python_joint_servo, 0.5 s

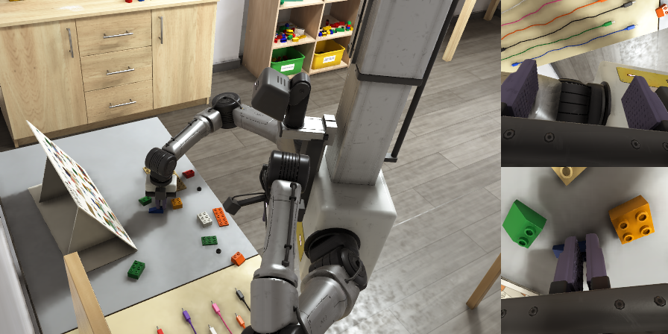R joints 72 51 -85 109 76 -85 145, 486 -247 32, 0 0 -100, -100 -5 0, 8. L joints 128 54 -63 136 149 -108 98, 200 222 427, 1 1 -100, 1 -100 -1, 94. Torso joints 200. Base. Camera 351 903 1182, -9 -76 -64, -99 2 11
right.servo_j([1.251, 0.887, -1.479, 1.897, 1.331, -1.489, 2.528])
right.gripper.move(0.008)
left.servo_j([2.228, 0.946, -1.104, 2.373, 2.606, -1.885, 1.710])
left.gripper.move(0.094)
torso.move(0.200)
base.move(0.000, 0.000, 0.000)

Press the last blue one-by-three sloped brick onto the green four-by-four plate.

right.servo_j([1.343, 0.923, -1.469, 1.915, 1.414, -1.541, 2.245])
right.gripper.move(0.000)
left.servo_j([2.228, 0.947, -1.104, 2.375, 2.606, -1.884, 1.711])
